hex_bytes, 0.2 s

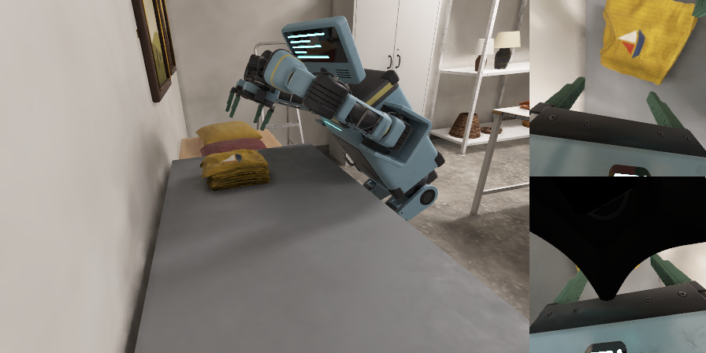R -103 244 1164, -35 82 -46, -86 -47 -20, 110. L -75 243 1042, -45 87 -20, 86 48 17, 110. Base. Camera 483, -2 41 91, 100 6 0

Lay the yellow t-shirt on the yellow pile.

7EC8828188497FF81B0008057888237BF809803000800800800
